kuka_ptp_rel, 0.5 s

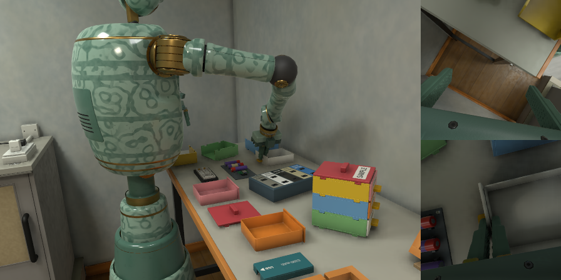R joints 83 38 -119 89 -99 38 -31, 478 -158 34, 14 38 -92, 94 -34 0, 6. L joints 22 65 -30 110 -128 96 -91, 373 322 115, 0 -34 -94, -100 3 -1, 110. Torso joints 426. Base. Camera -464 -1064 454, 58 78 -25, 79 -61 -6

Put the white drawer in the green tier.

R: PTP_REL {A1 3.07, A2 0.75, A3 -0.01, A4 3.51, A5 -1.05, A6 2.31, A7 1.70}
R: GRIP(0.0)
